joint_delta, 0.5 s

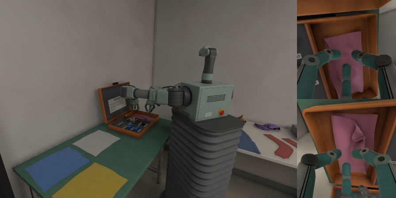R joints 83 -11 -92 58 -138 96 125, 580 133 107, 23 2 -97, -11 99 -1, 24, tips 0 -20 147, 17 10 146, -17 10 147. L joints 86 39 -98 74 -114 66 -7, 674 257 111, 36 -16 -92, 82 -41 39, 24, tips 0 20 147, 18 -10 147, -17 -10 147. Torso joints 435. Base. Camera -601 677 622, 87 -39 -28, -40 -92 4

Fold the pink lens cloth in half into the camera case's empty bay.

R506499504499506505494501i501501500m500500500 L507501499502502508497501t500500500i500500500m499500500 B500500500
